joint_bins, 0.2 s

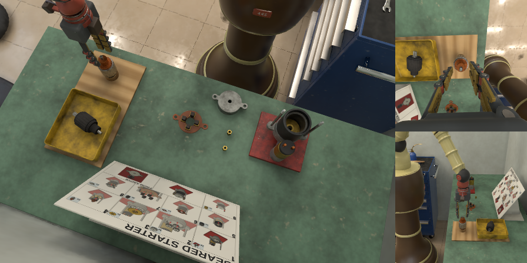R joints 45 37 28 77 0 37 -130, 486 -459 987, 0 0 -100, -100 9 0, 46. Torso joints 405. Base. Camera 871 -75 1741, -27 -5 -96, -23 97 1

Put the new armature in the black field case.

128 133 130 126 128 124 128 88 128 128 128 128
